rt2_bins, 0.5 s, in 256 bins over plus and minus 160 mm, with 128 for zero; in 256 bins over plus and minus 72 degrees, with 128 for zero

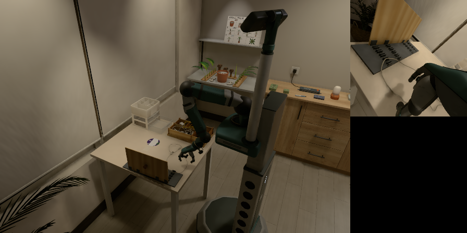R 347 156 42, -2 7 -100, 94 34 1, 40, tips 15 10 118, 15 86 123, 6 44 74. Base. Camera -329 1239 1151, 50 -70 -51, -82 -58 0

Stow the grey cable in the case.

0 129 122 95 127 128 128 223 130 140 125 130 115 123 128 128 128 128 128 128
